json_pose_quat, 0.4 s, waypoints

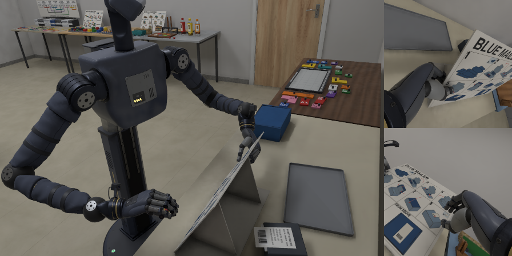R 473 -215 909, 64 53 -56, 43 36 83, 25, tips 15 27 124, 21 67 126, 4 67 125, -12 67 121, -28 70 110. L 461 168 875, -4 -90 -43, -84 -20 50, 0, tips 15 -39 124, 21 -52 125, 4 -53 125, -13 -53 121, -28 -52 110. Base. Camera 990 -619 1543, -62 62 -48, 73 68 -6
{"right": {"position": [0.473, -0.215, 0.909], "rotation": [0.199, 0.374, 0.800, 0.425], "gripper": 0.025, "thumb": [0.015, 0.027, 0.124], "index": [0.021, 0.067, 0.126], "middle": [0.004, 0.067, 0.125], "ring": [-0.012, 0.067, 0.121], "little": [-0.028, 0.070, 0.110]}, "left": {"position": [0.461, 0.168, 0.875], "rotation": [0.475, 0.737, -0.416, 0.240], "gripper": 0.000, "thumb": [0.015, -0.039, 0.124], "index": [0.021, -0.052, 0.125], "middle": [0.004, -0.053, 0.125], "ring": [-0.013, -0.053, 0.121], "little": [-0.028, -0.052, 0.110]}, "base": [0.000, 0.000, 0.000]}

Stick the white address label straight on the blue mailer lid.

{"right": {"thumb": [0.015, 0.027, 0.125], "middle": [0.004, 0.067, 0.126]}, "left": {"position": [0.457, 0.180, 0.876], "rotation": [0.475, 0.737, -0.415, 0.241], "thumb": [0.017, -0.059, 0.116], "index": [0.020, -0.043, 0.121], "middle": [0.004, -0.050, 0.123], "ring": [-0.012, -0.051, 0.121], "little": [-0.027, -0.049, 0.109]}}
